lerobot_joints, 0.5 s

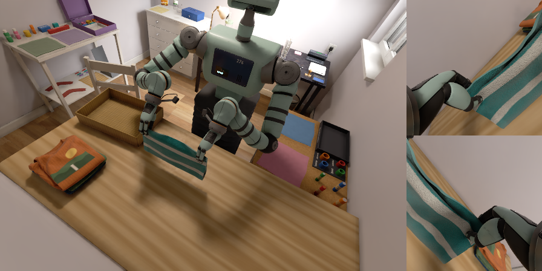R joints 39 38 -28 121 62 -111 81, 489 -154 197, 16 2 -99, 98 11 16, 4, tips 15 35 102, 15 52 105, 3 50 105. L joints 40 17 -28 117 54 -131 91, 481 89 197, 15 0 -99, -99 -1 -15, 3, tips 14 -36 102, 16 -52 106, 4 -50 105. Torso joints 366. Base. Camera 875 227 794, -62 -23 -75, -48 87 12
{"right_j1.pos": 39.3, "right_j2.pos": 38.3, "right_j3.pos": -28.3, "right_j4.pos": 120.6, "right_j5.pos": 62.3, "right_j6.pos": -110.8, "right_j7.pos": 80.8, "right_grip.pos": 5, "right_thumb_x.pos": 15.0, "right_thumb_y.pos": 35.0, "right_thumb_z.pos": 102.2, "right_index_x.pos": 15.2, "right_index_y.pos": 52.2, "right_index_z.pos": 105.3, "right_middle_x.pos": 3.1, "right_middle_y.pos": 50.4, "right_middle_z.pos": 105.4, "left_j1.pos": 39.7, "left_j2.pos": 17.2, "left_j3.pos": -28.0, "left_j4.pos": 117.5, "left_j5.pos": 54.0, "left_j6.pos": -131.5, "left_j7.pos": 90.6, "left_grip.pos": 3, "left_thumb_x.pos": 14.5, "left_thumb_y.pos": -35.5, "left_thumb_z.pos": 102.3, "left_index_x.pos": 16.5, "left_index_y.pos": -51.8, "left_index_z.pos": 105.7, "left_middle_x.pos": 3.7, "left_middle_y.pos": -49.5, "left_middle_z.pos": 105.4, "t1.pos": 366.2, "forward.pos": 0.0, "left.pos": 0.0, "turn_left.pos": 0.0}

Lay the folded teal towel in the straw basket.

{"right_j1.pos": 39.6, "right_j2.pos": 45.6, "right_j3.pos": -20.5, "right_j4.pos": 117.9, "right_j5.pos": 72.2, "right_j6.pos": -105.8, "right_j7.pos": 70.2, "right_grip.pos": 0, "right_thumb_x.pos": 16.2, "right_thumb_y.pos": 54.1, "right_thumb_z.pos": 93.0, "right_index_x.pos": 16.5, "right_index_y.pos": 33.8, "right_index_z.pos": 97.9, "right_middle_x.pos": 3.8, "right_middle_y.pos": 41.1, "right_middle_z.pos": 100.9, "left_j1.pos": 48.4, "left_j2.pos": 9.9, "left_j3.pos": -31.5, "left_j4.pos": 112.1, "left_j5.pos": 60.7, "left_j6.pos": -146.3, "left_j7.pos": 106.6, "left_grip.pos": 0, "left_thumb_x.pos": 16.1, "left_thumb_y.pos": -54.7, "left_thumb_z.pos": 93.0, "left_index_x.pos": 16.6, "left_index_y.pos": -33.0, "left_index_z.pos": 97.8, "left_middle_x.pos": 4.2, "left_middle_y.pos": -41.3, "left_middle_z.pos": 101.1, "t1.pos": 366.1, "forward.pos": 0.0, "left.pos": 0.0, "turn_left.pos": 0.0}
